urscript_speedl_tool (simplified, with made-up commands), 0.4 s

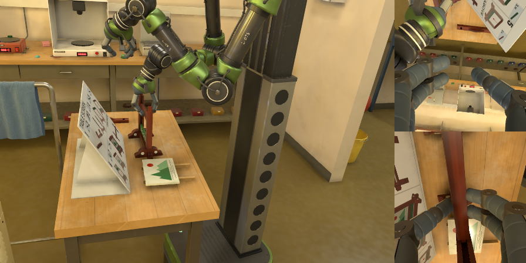R -166 556 1260, 7 100 2, 94 -7 33, 12, tips 0 -15 144, 12 13 146, -12 14 146. L -248 300 1181, -10 79 60, -97 5 -22, 26, tips 0 22 145, 12 -21 146, -12 -21 146. Base. Camera 721, 4 45 89, 100 -8 0

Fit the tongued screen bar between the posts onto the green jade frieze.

right: speedl(in_tool([0.001, -0.009, 0.139, 0.00, 0.00, 0.00]), a=5)
right: rq_move(254)
right: set_thumb([0.000, 0.000, 0.000])
right: set_index([0.000, -0.004, -0.003])
right: set_middle([0.000, 0.000, 0.000])
left: speedl(in_tool([0.000, 0.000, 0.000, 0.00, 0.00, 0.00]), a=5)
left: rq_move(201)
left: set_thumb([0.000, 0.000, 0.000])
left: set_index([0.000, 0.000, 0.000])
left: set_middle([0.000, 0.000, 0.000])
set_base([0.000, 0.000, 0.000])
